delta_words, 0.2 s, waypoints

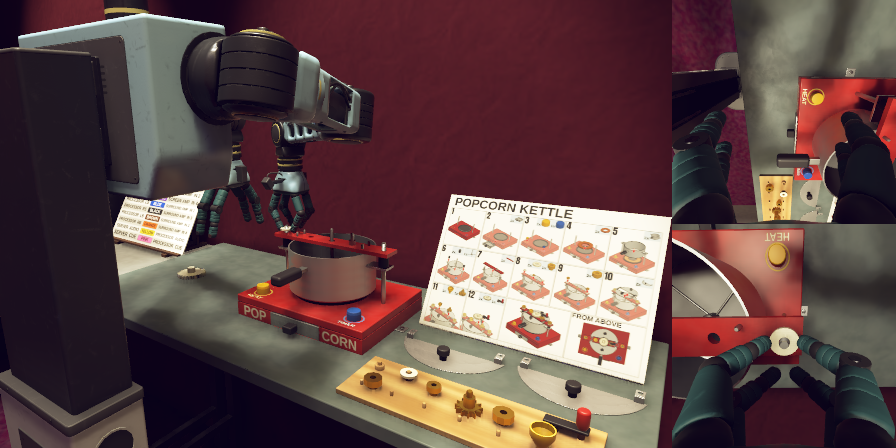R -111 297 1160, 0 100 -1, -81 0 58, 24, tips 19 -20 131, 19 21 131, -19 13 129, -19 -11 128. L -222 249 995, 0 100 0, 58 0 82, 112, tips 19 66 131, 19 -66 131, -19 -66 131, -19 66 131. Base. Camera 1301, 0 25 97, 100 1 0

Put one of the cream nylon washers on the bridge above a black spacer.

R right 0 open 4t500497500i500503500m500503500r500497500 L tipaway 0t500500500i500500500m500500500r500500500 B500500500
